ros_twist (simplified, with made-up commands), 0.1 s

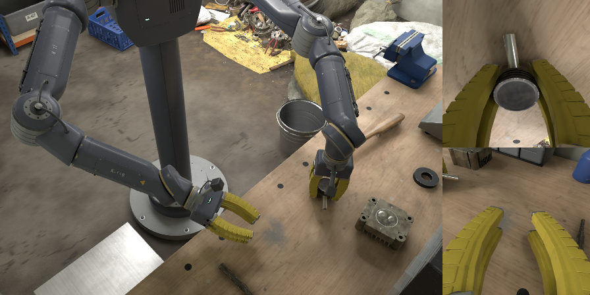R 790 -111 944, 73 60 -32, 63 -77 0, 36. L 780 145 899, 0 0 -100, -64 -77 0, 39. Camera 1182 -435 1824, -57 34 -75, 51 86 0

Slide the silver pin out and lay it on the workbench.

right_twist: {linear: {x: -0.050, y: 0.106, z: -0.001}, angular: {x: 0.08, y: 0.02, z: 0.34}}
right_gripper: {position: 0.035}
left_twist: {linear: {x: 0.004, y: 0.000, z: -0.006}, angular: {x: -0.01, y: 0.01, z: -1.61}}
left_gripper: {position: 0.030}
